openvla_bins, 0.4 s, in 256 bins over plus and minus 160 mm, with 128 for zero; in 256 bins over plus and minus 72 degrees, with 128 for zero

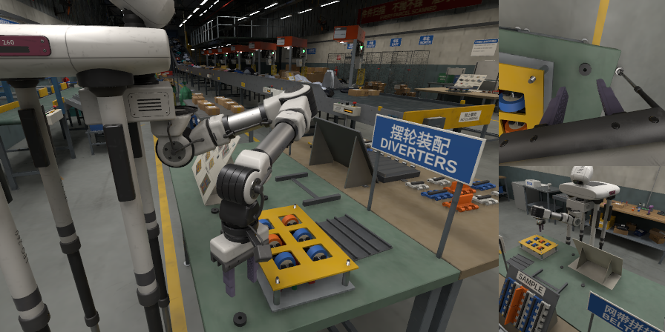R -16 240 567, 1 93 37, -75 25 -61, 47. Base. Camera 534, -1 -93 -36

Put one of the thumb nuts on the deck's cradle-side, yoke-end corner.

126 158 135 128 123 126 110 128 128 128
